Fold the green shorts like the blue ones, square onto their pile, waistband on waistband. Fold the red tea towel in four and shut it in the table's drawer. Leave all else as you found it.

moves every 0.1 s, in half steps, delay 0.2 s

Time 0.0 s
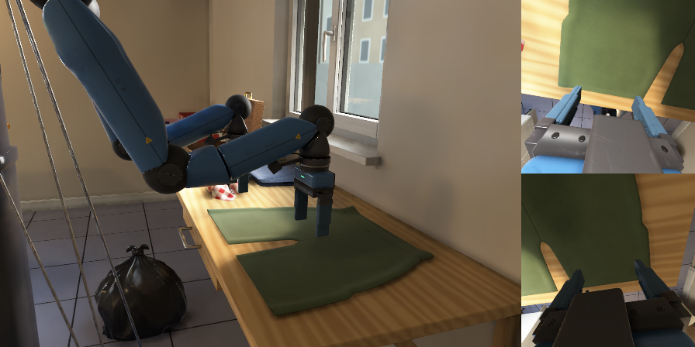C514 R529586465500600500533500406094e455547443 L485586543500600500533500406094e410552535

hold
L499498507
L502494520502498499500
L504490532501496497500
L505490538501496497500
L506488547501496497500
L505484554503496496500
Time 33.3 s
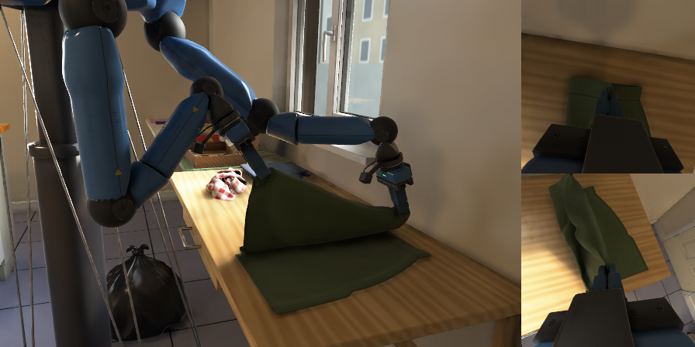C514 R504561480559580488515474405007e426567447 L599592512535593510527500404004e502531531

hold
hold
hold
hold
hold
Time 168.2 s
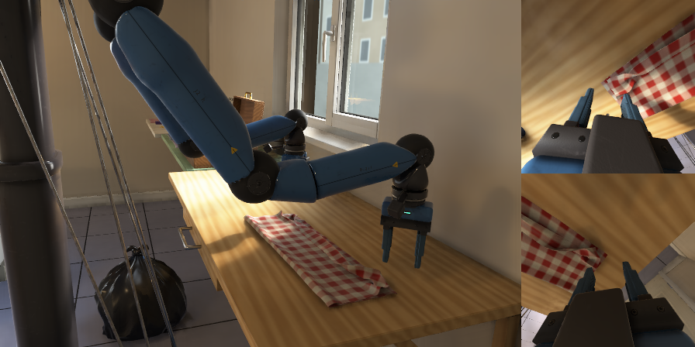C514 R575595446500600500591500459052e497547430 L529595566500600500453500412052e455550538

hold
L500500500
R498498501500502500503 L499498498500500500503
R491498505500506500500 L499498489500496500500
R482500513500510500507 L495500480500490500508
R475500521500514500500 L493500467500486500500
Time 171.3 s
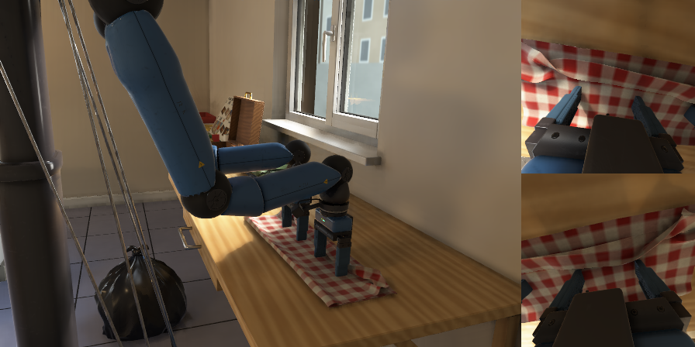C514 R545614476500600500532500405094e477556437 L528615527500600500532500405094e449555524

R533498502 L527500519
R534498499 L527498519
R534498499 L524498519
R533500498 L522498520
R534500495 L521498521
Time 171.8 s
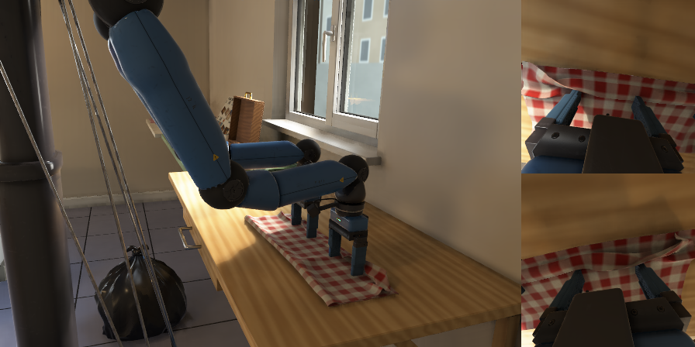C514 R555614477500600500532500405094e485552440 L535615532500600500532500405094e456551526

R534498495 L521498521
R535498497 L521500521
R534500495 L519500521
R533498493 L519498521
R530498492 L517500522
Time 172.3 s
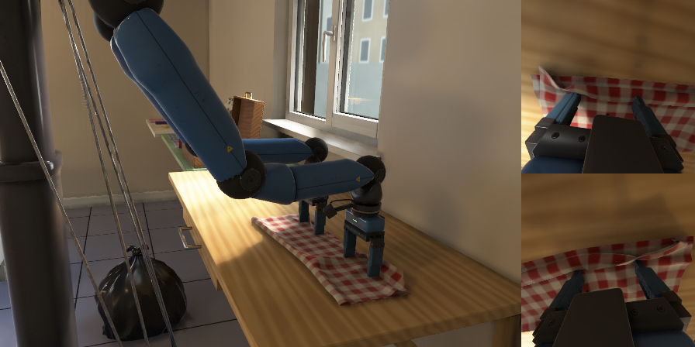C514 R563614476500600500532500405094e491548442 L541615537500600500532500405094e462547528

R528498493 L515498519
R524498493 L512498516
R518498495 L511498515
R513496495 L507498512
R517480493 L508480514
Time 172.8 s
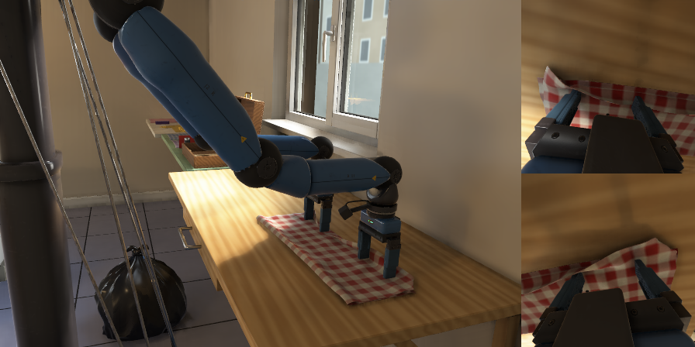C514 R572614474500600500532500405094e499543443 L545614543500600500532500405094e468543531

R519464489500498500500 L506462519
R512452484500494500500 L498450522500504500500
R503446480500492500500 L490446519500510500500
R491448480500490500500 L480450513500512500500
R484456484500490500500 L477456508500510500500
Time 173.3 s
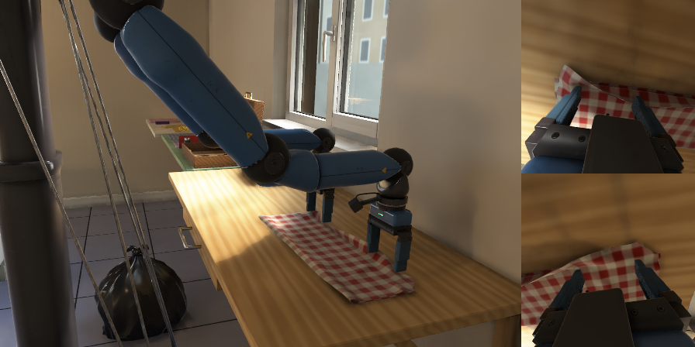C514 R576607471500600500534500406094e501541442 L547607548500600500531500405094e468542533

R488474491500492500500 L484474504500506500500
R495492496 L494492501
hold
hold
hold
